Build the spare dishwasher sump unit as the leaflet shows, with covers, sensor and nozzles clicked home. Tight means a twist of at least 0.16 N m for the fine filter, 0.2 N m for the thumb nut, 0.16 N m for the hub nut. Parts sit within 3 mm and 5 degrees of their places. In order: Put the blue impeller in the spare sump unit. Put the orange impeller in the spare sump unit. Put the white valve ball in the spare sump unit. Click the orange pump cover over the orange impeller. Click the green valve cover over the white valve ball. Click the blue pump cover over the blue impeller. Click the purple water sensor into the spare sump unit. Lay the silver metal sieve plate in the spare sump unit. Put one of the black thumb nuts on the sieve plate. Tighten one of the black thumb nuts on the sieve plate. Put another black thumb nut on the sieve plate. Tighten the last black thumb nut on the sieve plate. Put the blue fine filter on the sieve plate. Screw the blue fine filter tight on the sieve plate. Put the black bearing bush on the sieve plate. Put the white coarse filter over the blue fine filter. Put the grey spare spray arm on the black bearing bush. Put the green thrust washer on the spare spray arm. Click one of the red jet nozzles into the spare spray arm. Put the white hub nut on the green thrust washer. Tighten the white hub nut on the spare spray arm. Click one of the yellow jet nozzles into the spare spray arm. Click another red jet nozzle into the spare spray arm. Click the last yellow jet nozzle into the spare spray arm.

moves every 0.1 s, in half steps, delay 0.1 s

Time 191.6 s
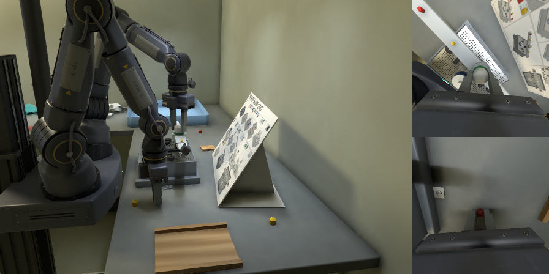C517 R466608443500600500534500406017e436478427 L477572505500600500568500426034e417478541

L496498502502614501500
L496498502500614500500
L496498502502614501500
L498498503502614501500
L498498503502616501500
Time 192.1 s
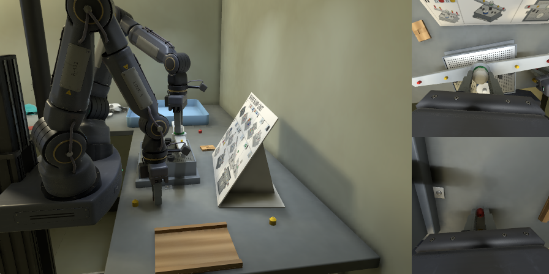C517 R466608443500600500534500406017e436478427 L477572505500600500470500405034e419479546

L498498503500614500500
L498498503500614500500
L498498503502616501500
L498498503502614501500
L498498503500618500500
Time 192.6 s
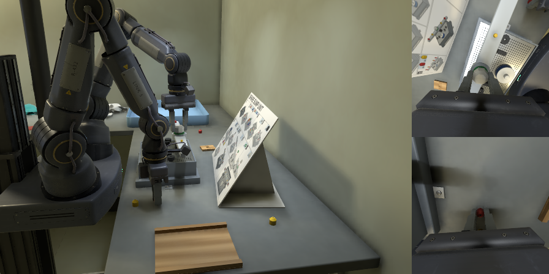C517 R466608443500600500534500406017e436478427 L477572505500600500402500478034e422481551

L499498502500614500500
L499498502500612500500
L499498502500614500500
L499498502500616500500
L499498502500614500500
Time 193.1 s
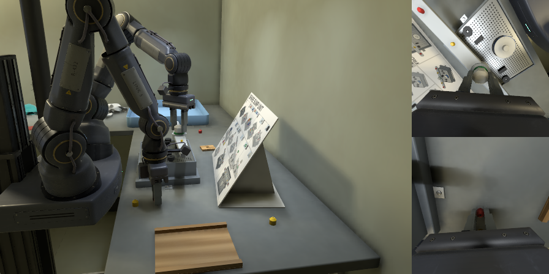C517 R466608443500600500534500406017e436478427 L477572505500600500440500580034e425484556

L499498502500614500500
L499498502500616500500
L499498502500612500500
L499498502500614500500
L497498501500610500500
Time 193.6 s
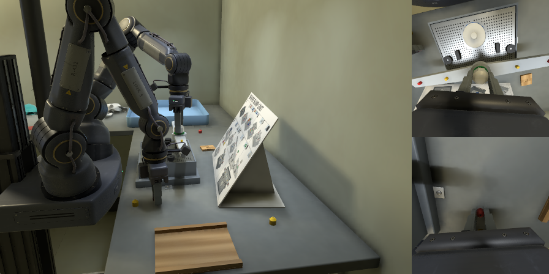C517 R466608443500600500534500406017e436478427 L477572505500600500530500595034e429488561

L497498501500576500500
L499498502500534500500
hold
hold
L499498502500500500510
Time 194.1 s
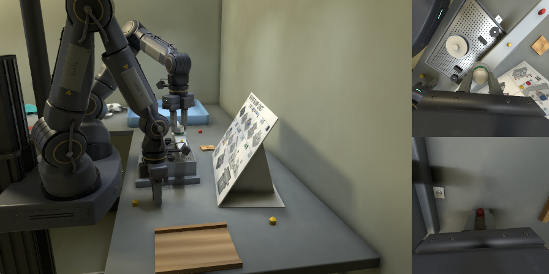C517 R466608443500600500534500406017e436478428 L477572505500600500568500573034e430490563

hold
hold
hold
hold
hold
L498498499500482500500
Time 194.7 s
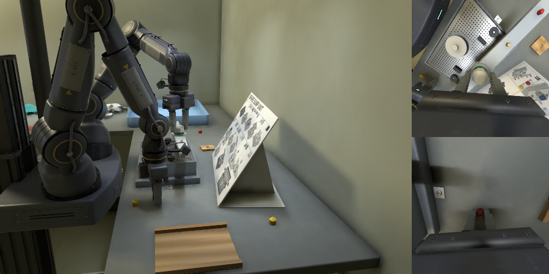C517 R466608443500600500534500406017e436478428 L478572505500600500568500573044e430490563

L498498499500440500500
L498500499500402500500
L497500501500386500500
L497498501501386498500
L497498501501384498500
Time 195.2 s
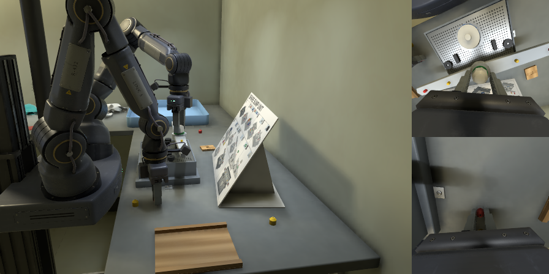C517 R466608443500600500534500406017e436478428 L478572505500600500494500600044e427486559

L497498501500386500500
L499498502500386500500
L497498501500384500500
L497500501500386500500
L497500501500386500500
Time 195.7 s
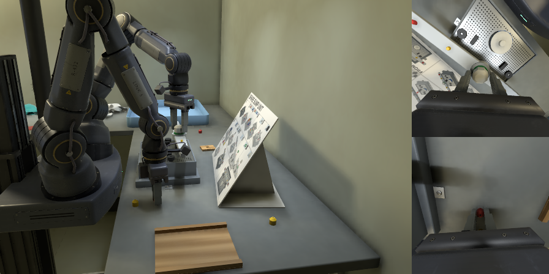C517 R466608443500600500534500406017e436478428 L477572506500600500410500544044e423483554

L497498501500388500500
L496498500501384498500
L496500500501386498500
L496500500500386500500
L497498501500386500500
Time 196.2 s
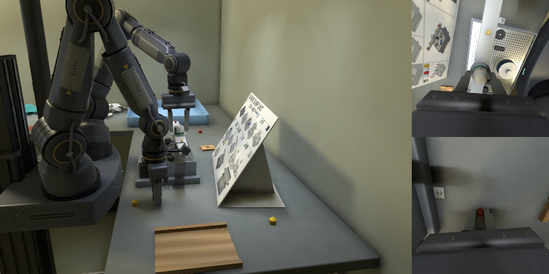C517 R466608443500600500534500406017e436478428 L477572506500600500416500445044e420480549

L498498499500386500500
L498498499500388500500
L498498499500386500500
L498498499500384500500
L497500498500384500500
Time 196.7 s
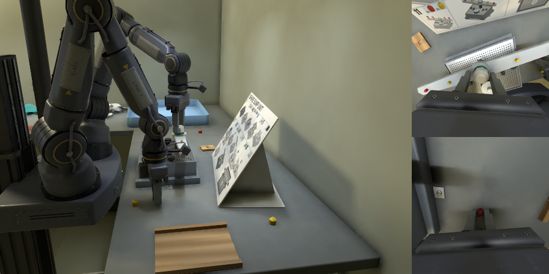C517 R466608443500600500534500406017e436478428 L477572505500600500506500400044e418479544

L497500501501388498500
L498500499501386498500
L498498499498384499500
L498498499498386499500
L498498499500384500500
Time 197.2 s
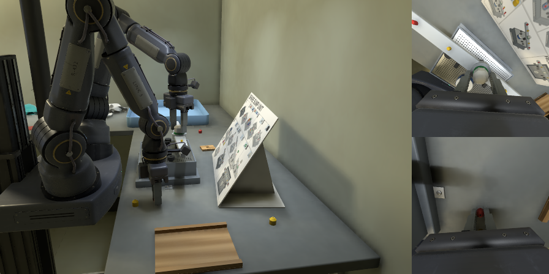C517 R466608443500600500534500406017e436478428 L477572505500600500584500446044e416477538

L498500499500386500500
L500500500500386500500
L499498502500386500500
L499498502500386500500
L500498500501404498494
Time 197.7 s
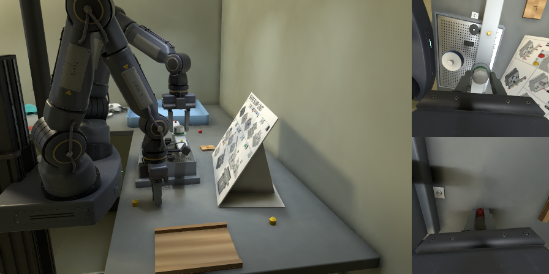C517 R466608443500600500534500406017e436478428 L477572505500600499584501554044e414476532

L500500500501444498500
hold
L497498501500498500494
L497498501500500500494
L497498501500502500494
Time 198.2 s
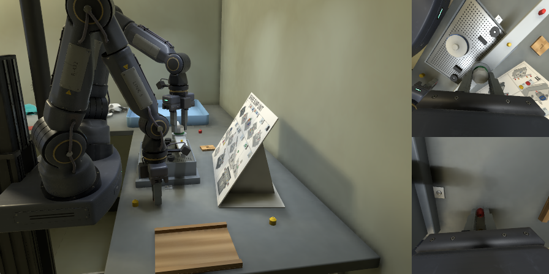C517 R466608443500600500534500406017e436478428 L477572505500600500568500574035e413476530

hold
hold
L497498501500518500494
L497498501500560500500
L497498501500596500500
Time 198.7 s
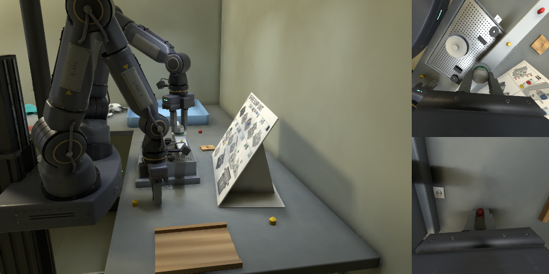C517 R466608443500600500534500406017e436478427 L477572505500600500581500558034e413476531

L497498501500610500500
L497498501500614500500
L496498502500616500500
L496498502500616500500
L496498502502614501500
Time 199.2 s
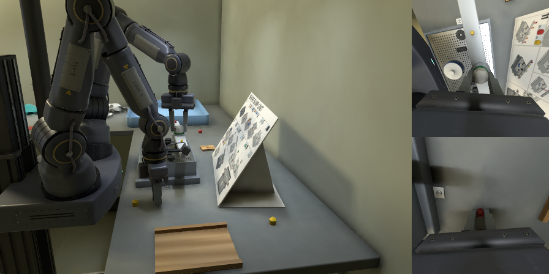C517 R466608443500600500534500406017e436478427 L477572505500600500595500470034e416477538

L496498502502612501500
L496498502500616500500
L496498502500614500500
L496498502502616501500
L496498502502616501500
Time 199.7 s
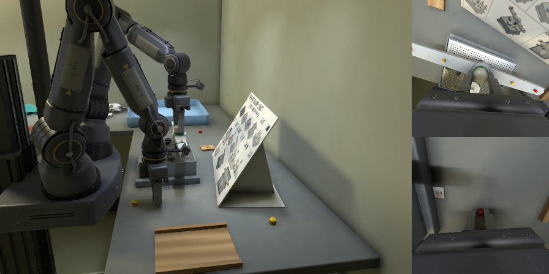C517 R466608443500600500534500406017e436478427 L477572505501600500512500401034e418478544

L498498503502614501500
L498498503502616501500
L498498503502614501500
L498498503502616501500
L498498503500614500500
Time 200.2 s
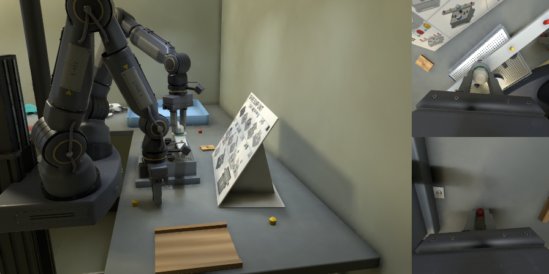C517 R466608443500600500534500406017e436478427 L477572505500600500420500440034e420480549

L498498503500614500500
L498498503501616498500
L499498502500616500500
L499498502500616500500
L499498502501616498500
